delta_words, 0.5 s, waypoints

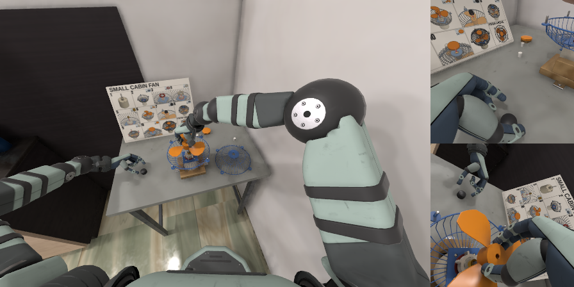R -120 441 391, 1 100 0, -88 1 48, 28, tips 13 17 104, 20 57 105, 5 59 105, -9 36 47. L -350 576 360, 73 66 -18, -18 -7 -98, 27, tips 12 -12 105, 13 -67 105, 5 -36 62, -8 -34 55. Base. Camera 621, 0 75 66, 100 0 0

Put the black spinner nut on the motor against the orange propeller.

R down 6 away 1 tipaway 0 close 15t500512498i499494498m500494498r500500500 L right 0t500500500i500500500m500500500r500500500 B500500500
